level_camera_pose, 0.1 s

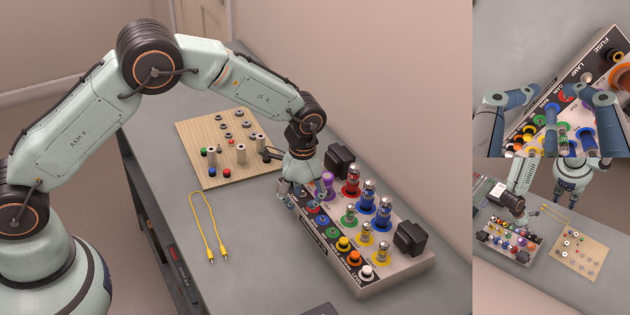R 116 850 818, 1 100 0, 83 0 55, 37, tips 0 -26 147, 23 13 147, -23 13 147. Base. Camera 951, -3 66 75, 100 4 0
R529712454501600500583500555037t500500500i500500500m500500500 B500500500

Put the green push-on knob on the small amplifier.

R520713465500600500582500557036
